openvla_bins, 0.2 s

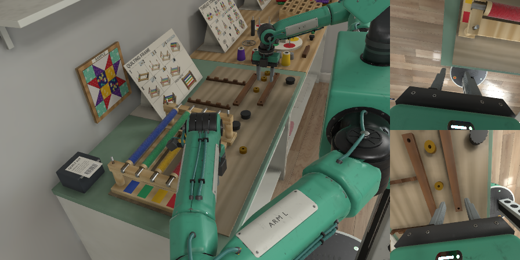R 320 -236 1474, 10 78 61, 90 19 -39, 47. L 43 158 877, 10 78 61, 47 -58 66, 46. Base. Camera 1677, -10 -78 -61

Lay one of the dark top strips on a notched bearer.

135 136 146 128 128 128 109 128 128 128 128 128 128 106 128 128 128
